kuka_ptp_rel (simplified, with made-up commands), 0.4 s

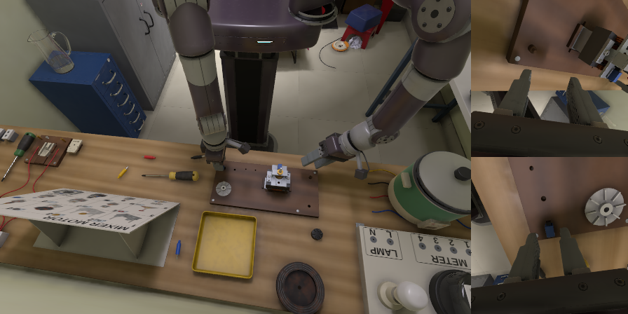R joints -25 50 45 76 0 9 115, 381 -40 57, -1 0 -100, 100 0 -1, 30. L joints 34 69 13 98 62 33 99, 355 256 76, 4 -55 -83, 24 -80 54, 50. Torso joints 866. Base. Camera 739 89 738, -49 -10 -87, -14 99 -4

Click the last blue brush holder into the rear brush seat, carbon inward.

R: PTP_REL {A1 0.03, A2 3.85, A3 -0.28, A4 -2.85, A5 -0.12, A6 -0.76, A7 0.09}
L: PTP_REL {A1 0.02, A2 -0.09, A3 0.09, A4 0.10, A5 0.16, A6 -0.06, A7 -0.22}
